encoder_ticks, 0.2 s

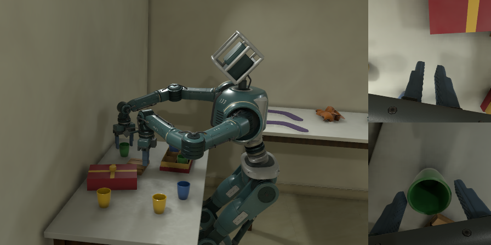R joints 90 14 -107 48 -79 78 -94, 612 -141 63, 0 -1 -100, -79 -61 0, 71. L joints 82 50 -78 104 86 -97 45, 457 231 137, 0 0 -100, -14 -99 0, 17. Torso joints 323. Base. Camera 298 1765 829, 0 -95 -31, -100 -1 5
3072,2205,833,2597,1150,2933,977,71,2981,2623,1157,3231,3031,949,2557,17,323,0,0,2048

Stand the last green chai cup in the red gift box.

3072,2205,833,2597,1151,2933,977,52,2980,2622,1157,3231,3031,949,2557,17,323,0,0,2048
